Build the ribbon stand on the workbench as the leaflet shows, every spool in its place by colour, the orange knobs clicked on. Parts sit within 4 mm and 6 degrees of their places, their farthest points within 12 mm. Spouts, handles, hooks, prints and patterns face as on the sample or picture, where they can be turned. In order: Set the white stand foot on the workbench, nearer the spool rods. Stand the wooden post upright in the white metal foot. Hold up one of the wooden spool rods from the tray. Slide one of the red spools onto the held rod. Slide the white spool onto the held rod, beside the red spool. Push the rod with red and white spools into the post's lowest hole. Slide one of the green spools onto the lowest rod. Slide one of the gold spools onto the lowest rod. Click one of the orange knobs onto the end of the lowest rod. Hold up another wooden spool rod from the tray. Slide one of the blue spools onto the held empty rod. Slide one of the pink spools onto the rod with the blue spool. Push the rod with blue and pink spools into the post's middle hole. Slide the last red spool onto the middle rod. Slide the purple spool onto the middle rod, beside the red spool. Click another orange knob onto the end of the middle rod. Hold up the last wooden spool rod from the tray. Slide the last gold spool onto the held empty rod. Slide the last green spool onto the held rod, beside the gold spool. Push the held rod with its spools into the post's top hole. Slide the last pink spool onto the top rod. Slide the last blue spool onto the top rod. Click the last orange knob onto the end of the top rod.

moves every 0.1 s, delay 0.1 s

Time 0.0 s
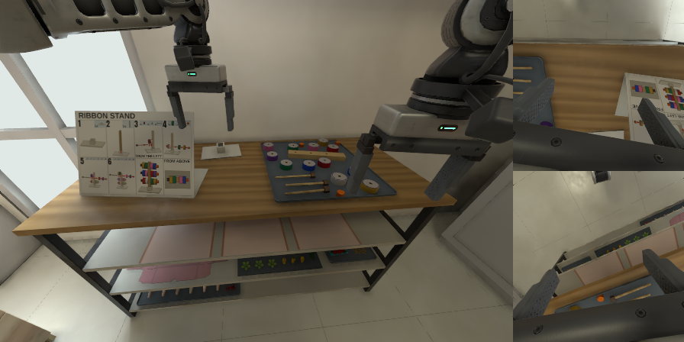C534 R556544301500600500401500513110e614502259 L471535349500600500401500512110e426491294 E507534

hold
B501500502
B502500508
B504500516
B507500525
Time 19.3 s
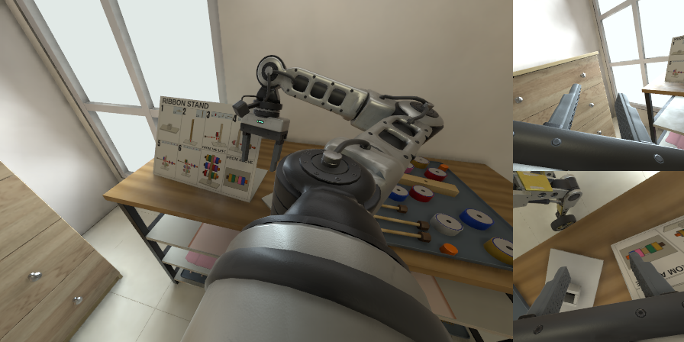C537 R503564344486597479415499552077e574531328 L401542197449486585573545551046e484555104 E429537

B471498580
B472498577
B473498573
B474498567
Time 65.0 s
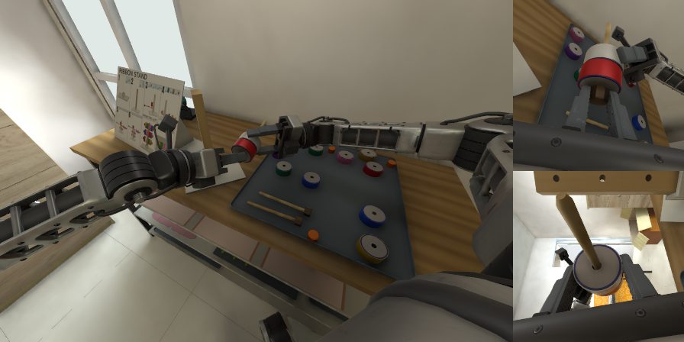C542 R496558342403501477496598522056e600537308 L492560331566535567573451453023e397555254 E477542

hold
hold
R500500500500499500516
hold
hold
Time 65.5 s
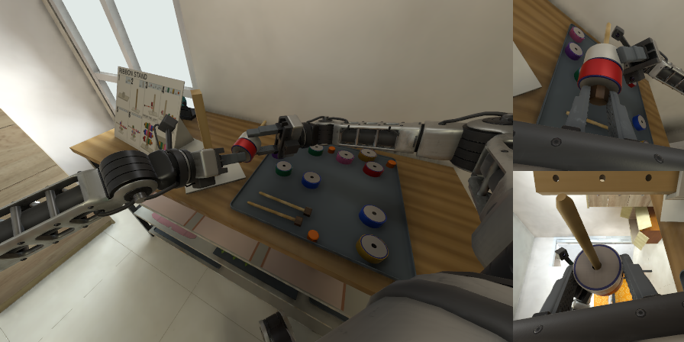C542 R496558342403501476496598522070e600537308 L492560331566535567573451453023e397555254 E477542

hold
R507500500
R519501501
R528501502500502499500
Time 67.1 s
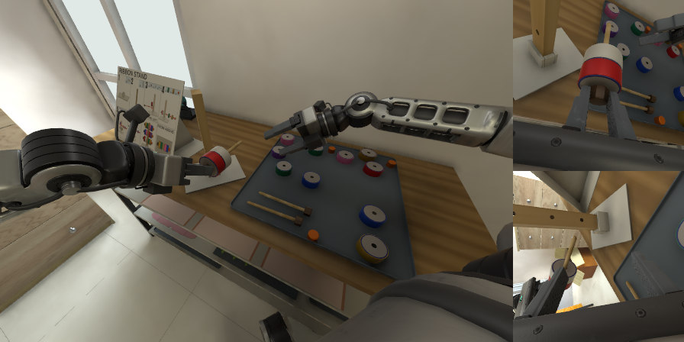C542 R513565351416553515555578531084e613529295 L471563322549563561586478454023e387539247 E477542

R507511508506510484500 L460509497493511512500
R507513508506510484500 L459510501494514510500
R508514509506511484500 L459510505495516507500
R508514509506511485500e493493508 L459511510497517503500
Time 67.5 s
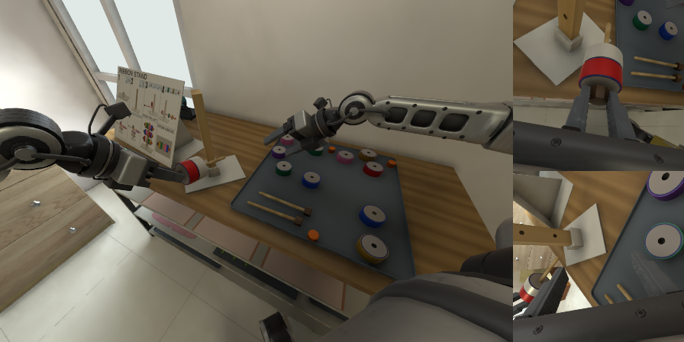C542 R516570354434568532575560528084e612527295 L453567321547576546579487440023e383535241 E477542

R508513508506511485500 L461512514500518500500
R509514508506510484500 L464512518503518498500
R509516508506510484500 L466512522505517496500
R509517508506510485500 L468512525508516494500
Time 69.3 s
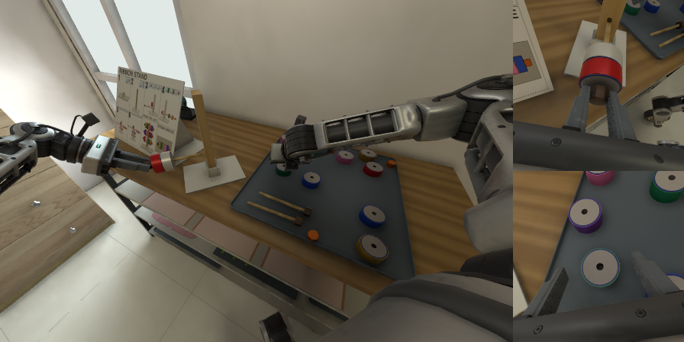C542 R526589363501577564600500498084e593525314 L423579346576558529536499407023e398546260 E477542

R499518503 L510499505
R499516502 L516499506500501500500
R500513502500500500460 L521500508
R500507502500500500460 L524500509500500500500
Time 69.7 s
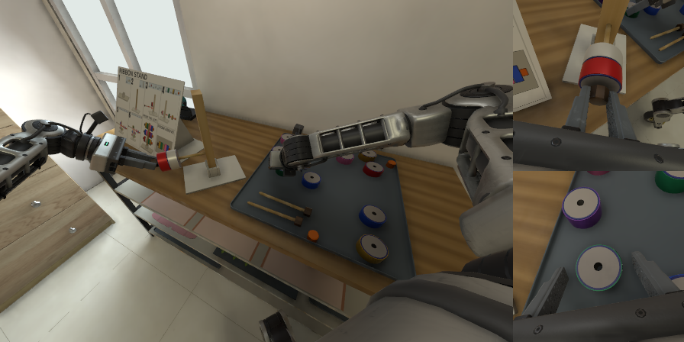C542 R526597364501577564600500498084e591529315 L429579348577558528535499406023e401546263 E477542

R500503501500500500460 L526500510
R500500500500500500460 L527500510
R500500500500500500490 L526500510
R500500500500500500490 L522500508
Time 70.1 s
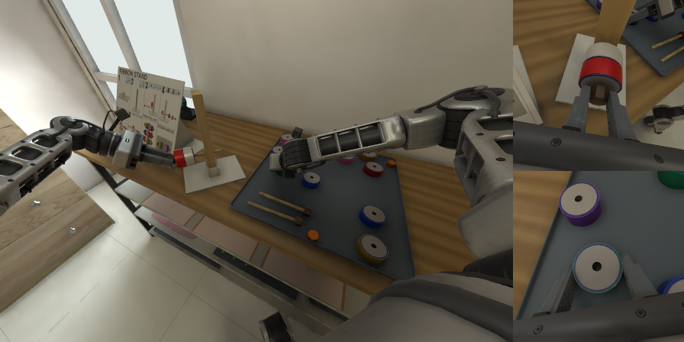C542 R526599364501577564600500498056e591529316 L438579352576558528535499406023e404546265 E477542

R500500500500500500490 L517500507
L509500504
L503500501
hold
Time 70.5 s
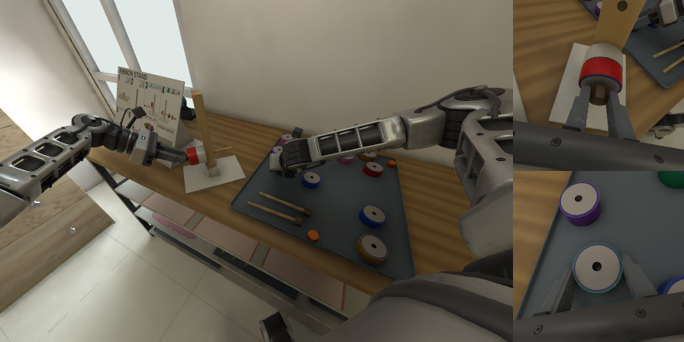C542 R526599364501577564600500498056e590529316 L446579355577558528535499406023e408546268 E477542

hold
hold
hold
R500490500e500493499
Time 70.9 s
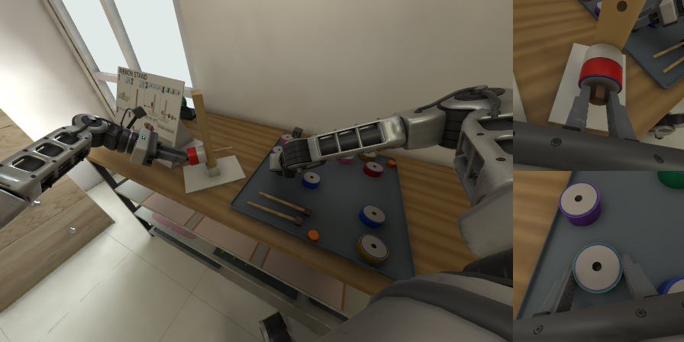C542 R526599364501577564600500498056e591529316 L446579355577558528535499406023e408546267 E477542

R499481500e503490498
R497477500498500503500e505491496
R495479501497501506500e505492496
R491485502495502510500
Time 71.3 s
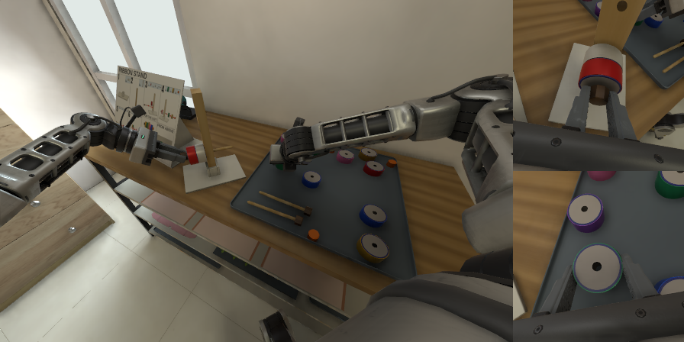C542 R525590364499578563600503497056e592525315 L446578355577558528535499406023e407546267 E477542

R487493502492502513500
R485497503491502516500
R485498503491502517500
R485498503492502516500
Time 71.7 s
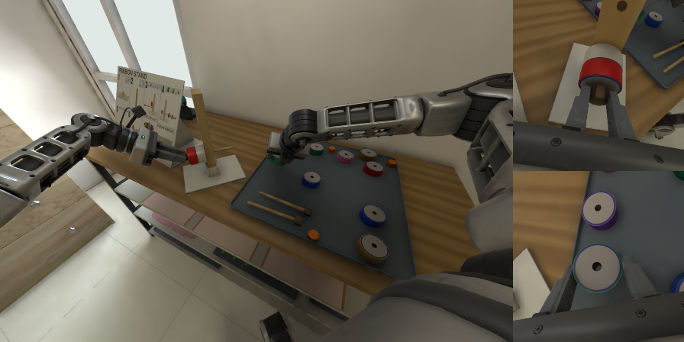C542 R520587365485583554597522493056e594524313 L446578355577558528535499406023e407546267 E477542

R485498502492502516500
R485497503491503516500
R485497503491503516500
R484497503491502517500e501500499
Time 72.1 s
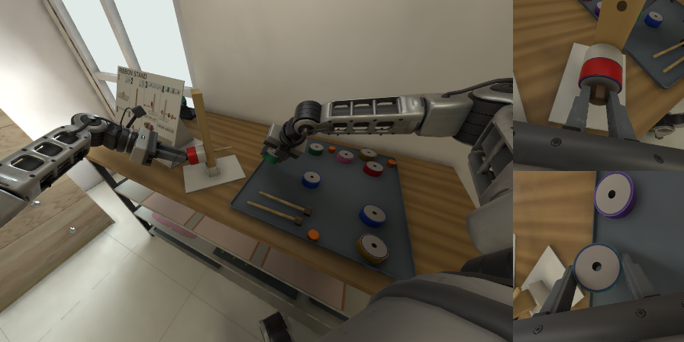C542 R513586366467583544589543485056e595526312 L446578355577558528535499406023e407546267 E477542

R484497502491502517500e500501500
R485496503492502516500
R485496503492503516500
R485496503491503516500
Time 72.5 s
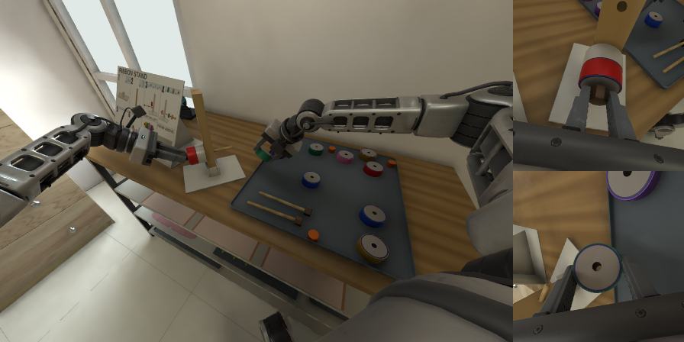C542 R506585368448578535575561475056e595527312 L446578355576558528535499406023e407546267 E477542

R485495503491502516500
R485495503491502516500
R485496503491502516500
R485496503491502517500
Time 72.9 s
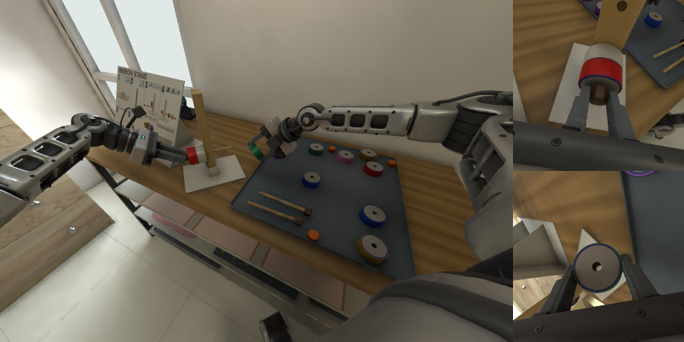C542 R499583369430566527556574462056e594532313 L446578355577558528535499406023e407546267 E477542

R485495503491503517500
R486494503492503516500
R485494503492502516500
R485495503492502515500
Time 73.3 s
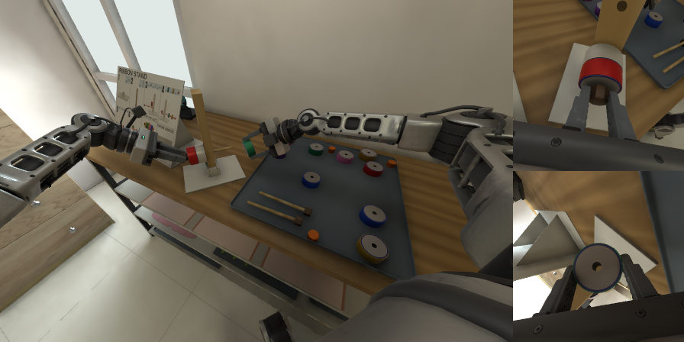C542 R493581371418553523538579452056e593537313 L446578355577558528535499406023e407546267 E477542

R485495503492502514500
R486496500495502510500
R488498498497501506500
R493499498
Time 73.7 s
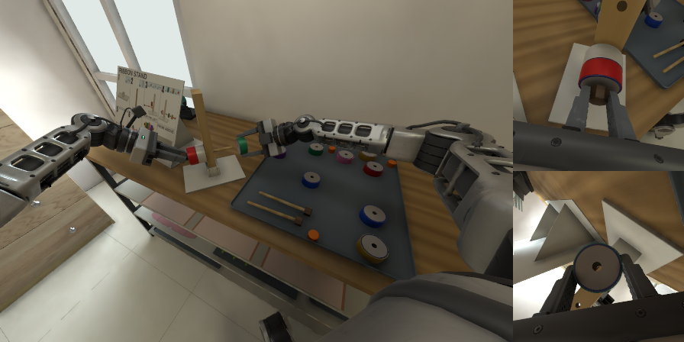C542 R487579371411540521522579443056e591544314 L446578355577558528535499406023e407546267 E477542

hold
R500500500
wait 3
R498500499
R495500498
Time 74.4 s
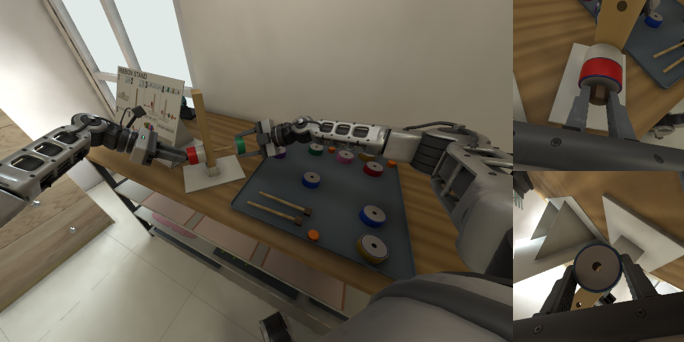C542 R486579371410539520521579443056e590545314 L446578355577558528535499406023e407546267 E477542

R492500497500501500500
R489499496
R485499494
R481500493
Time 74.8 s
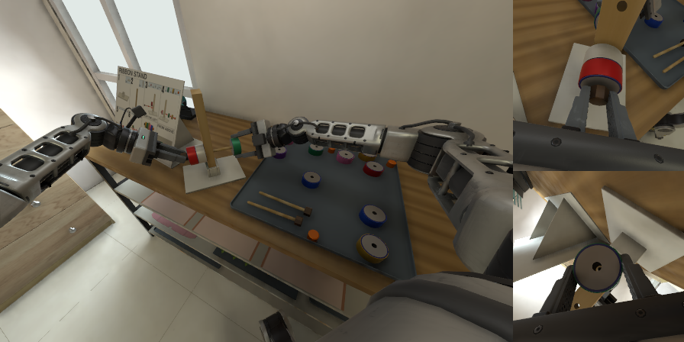C542 R482579370410539521521579443056e588544315 L446578355577558528535499406023e407546267 E477542

R477500492
R474500490
R476500491
R482500493
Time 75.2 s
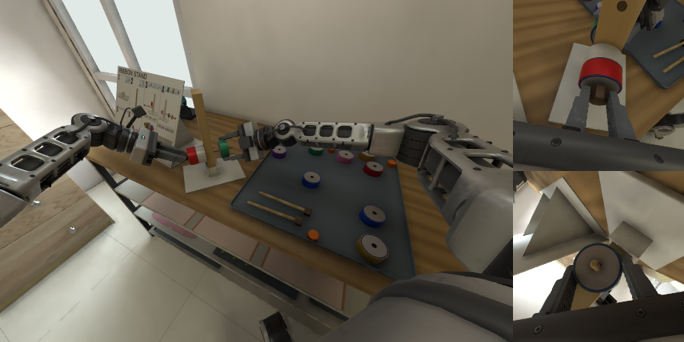C542 R472579366410539521521579443056e583542318 L446578355577558528535499406023e407546267 E477542

R490500496
hold
hold
hold
R500500500500500500515
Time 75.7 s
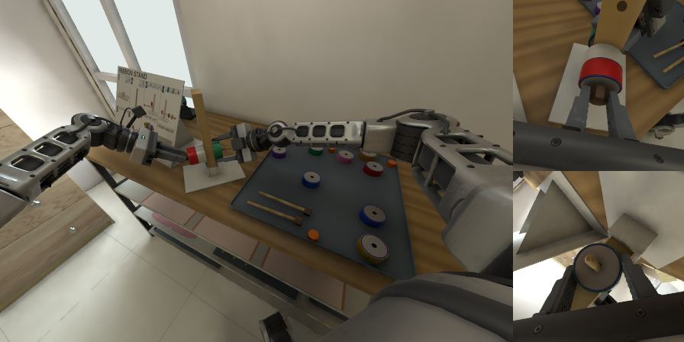C542 R468579364410539521521579443056e580540320 L446578355577558528535499406023e407546267 E477542

hold
hold
hold
R505497497
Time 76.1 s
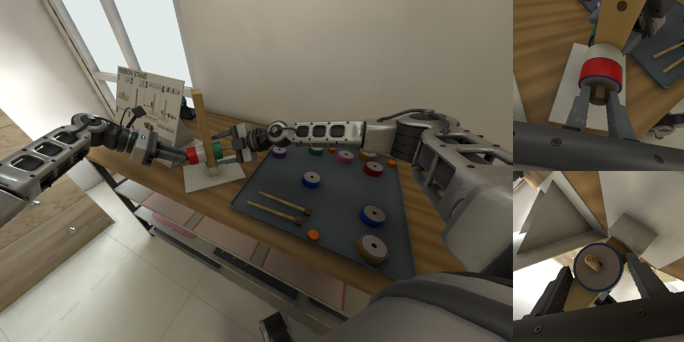C542 R468579364410539521521579443071e580540320 L446578355577558528535499406023e407546267 E477542

R515491492
R528486490501500498500
R538485491502499495500
R545488496504499491505
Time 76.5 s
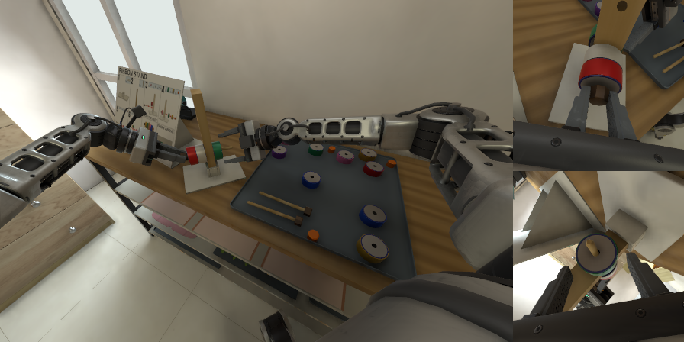C542 R479574361412542521524579444071e590534316 L446578355577558528535499406023e407546267 E477542

R550493502506499487500
R553497507507498484500
R555499509508498482500
R555501509508498482500
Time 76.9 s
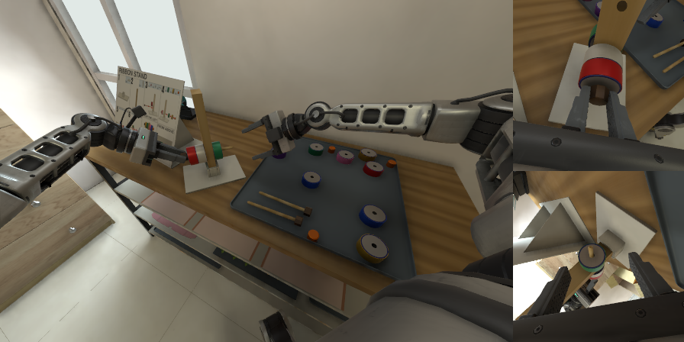C542 R501572363422558525542577453076e602528307 L446578355577558528535499406023e407546267 E477542

R555502510508499482500
R555503510508499482500
R555504510508499482500
R555505510508499483500
